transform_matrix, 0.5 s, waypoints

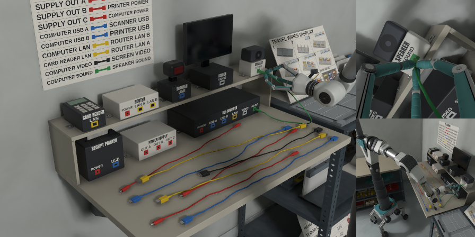R 404 -830 1036, 88 -47 0, 0 0 -100, 4, tips 0 -9 200, 6 4 199, -6 5 199. Base. Camera 107 860 1621, 35 -84 -42, -93 -38 -1
matrix: -0.467 0.004 0.884 0.404 -0.884 0.001 -0.467 -0.830 -0.003 -1.000 0.003 1.036; gripper: 0.004; thumb: 0.000 -0.009 0.200; index: 0.006 0.004 0.199; middle: -0.006 0.005 0.199
base: 0.000 0.000 0.000

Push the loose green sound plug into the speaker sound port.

matrix: -0.467 0.004 0.884 0.405 -0.884 0.002 -0.467 -0.830 -0.004 -1.000 0.003 1.036; gripper: 0.000; thumb: 0.000 -0.001 0.197; index: -0.003 -0.004 0.195; middle: 0.002 -0.006 0.194
